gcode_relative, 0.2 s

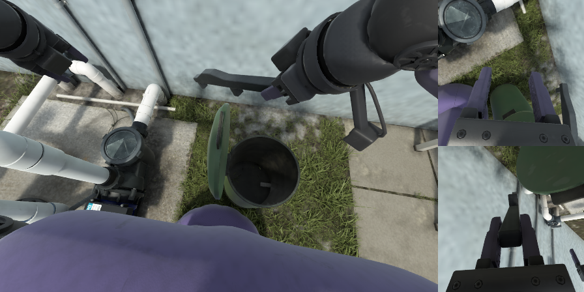R 392 -49 682, 38 28 -88, -80 57 -16, 21. L 412 345 643, 37 18 -91, 82 -52 24, 44. Camera 196 10 900, 35 6 -93, 16 -99 0

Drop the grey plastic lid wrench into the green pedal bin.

T1 G91 G1 X-2.3 Y-45.5 Z-1.5 A-2.7 B4.0 C-0.8 S0.3
